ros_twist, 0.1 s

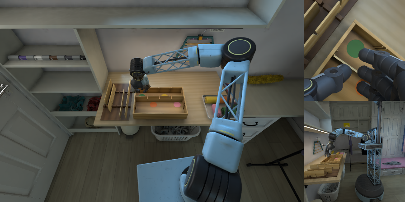R 716 175 150, 33 -2 -95, 42 -89 17, 9, tips 0 -17 176, 30 15 178, 0 15 178, -30 15 178. Base. Camera 15 192 885, 62 -9 -78, -14 -99 0

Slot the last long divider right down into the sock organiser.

twist: {linear: {x: 0.018, y: 0.110, z: -0.027}, angular: {x: 0.05, y: 0.26, z: -0.67}}
gripper: {position: 0.009}
thumb: {thumb_x: 0.000, thumb_y: 0.000, thumb_z: 0.000}
index: {index_x: 0.000, index_y: 0.000, index_z: 0.000}
middle: {middle_x: 0.000, middle_y: 0.000, middle_z: 0.000}
ring: {ring_x: 0.000, ring_y: 0.000, ring_z: 0.000}
cmd_vel: {linear: {x: 0.000, y: 0.000}, angular: {z: 0.00}}
